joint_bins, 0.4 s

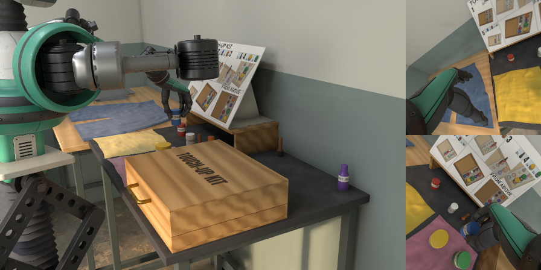R joints 96 41 -96 118 51 -83 90, 484 -84 163, 0 0 -100, 99 -16 0, 27, tips 15 25 124, 21 68 125, 4 66 125, -12 60 122, -28 63 109. L joints 88 77 -67 120 -108 78 -138, 479 287 283, 0 0 -100, -100 1 0, 96, tips 15 12 123, 21 -106 124, 4 -106 125, -13 -107 122, -28 -104 102. Torso joints 287. Base. Camera -412 -1020 509, 70 64 -31, 66 -75 -3

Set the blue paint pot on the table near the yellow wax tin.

120 87 131 99 125 131 123 32 128 128 128 128 128 128 128 128 128 128 128 128 128 128 128 128 128 128 128 128 128 128 255 128 128 128 128 128 128 128 128 128 128 128 128 128 128 128 128 128 128 128
